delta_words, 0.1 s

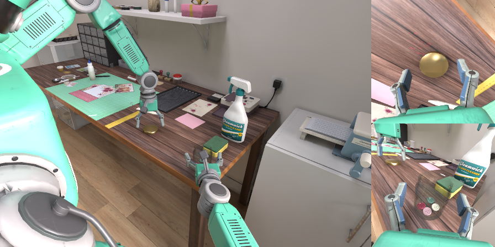R 75 495 588, -5 13 99, 100 0 5, 101. L -146 507 809, 0 100 0, -99 0 -13, 94. Base. Camera 540, 1 52 85, 100 -3 0

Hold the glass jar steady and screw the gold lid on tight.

R left 1 away 1 tipaway 0 L down 1 away 1 tipaway 0 close 1 B500500500
